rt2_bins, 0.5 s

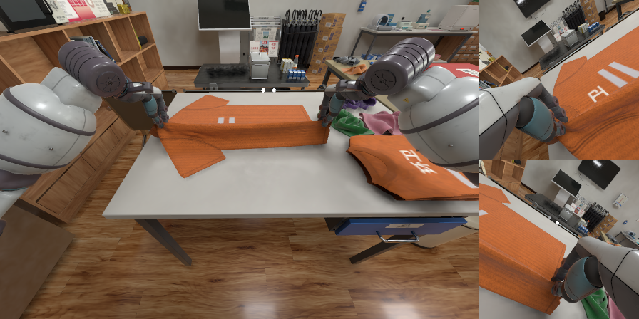R 772 -311 901, 9 0 -100, 100 0 9, 0, tips 22 47 154, 31 64 155, 5 60 152. L 772 289 894, 8 0 -100, -100 1 -8, 0, tips 20 -49 154, 34 -63 154, 6 -66 155. Base. Head 0 46. Camera 262 0 1218, 70 0 -72, 0 -100 0

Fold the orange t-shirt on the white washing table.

0 158 128 151 128 115 127 255 128 128 128 128 128 128 128 128 128 158 128 152 128 115 128 255 128 128 128 128 128 128 128 128 128 128 128 128 128 128
